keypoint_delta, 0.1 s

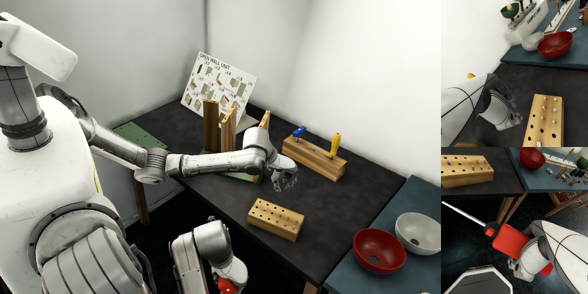R 7 909 540, -39 92 7, 92 39 -7, 0, tips 17 40 129, 24 57 132, 6 49 131, -11 58 130. L 217 833 847, -1 100 -1, -96 -1 -26, 5, tips 16 -35 134, 17 -66 135, 7 -48 80, -10 -43 71. Base. Camera 1736, 0 61 79, 100 0 0

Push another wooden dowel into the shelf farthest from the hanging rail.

R500499500500500500500500500t494520493i498487495m500500499r500498499 L499531480497500500505500503t500500500i500500501m500500499r500500500 B500500500
